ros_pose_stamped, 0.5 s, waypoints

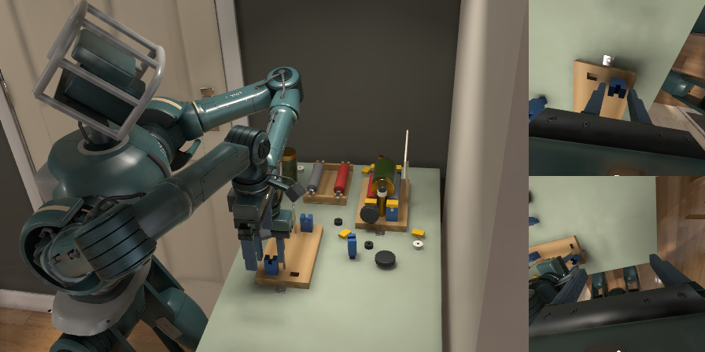R 363 -99 271, 0 0 -100, 0 -100 0, 110. L 322 93 73, 0 1 -100, -100 0 0, 39. Base. Camera 635 -919 957, -25 81 -53, 97 23 -9
right_pose: {position: {x: 0.3631, y: -0.0991, z: 0.2705}, orientation: {x: -1.000, y: 0.000, z: 0.000, w: 0.000}}
right_gripper: {position: 0.1100}
left_pose: {position: {x: 0.3220, y: 0.0932, z: 0.0735}, orientation: {x: -0.707, y: 0.707, z: 0.003, w: 0.002}}
left_gripper: {position: 0.0390}
base: {forward: 0.0000, left: 0.0000, turn_left: 0.000}

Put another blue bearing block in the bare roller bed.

right_pose: {position: {x: 0.3629, y: -0.0991, z: 0.2706}, orientation: {x: -1.000, y: 0.000, z: 0.000, w: 0.000}}
left_pose: {position: {x: 0.3696, y: 0.1209, z: 0.1496}, orientation: {x: -0.726, y: 0.688, z: 0.003, w: 0.003}}
left_gripper: {position: 0.0360}
base: {forward: -0.0002, left: 0.0001, turn_left: 0.000}
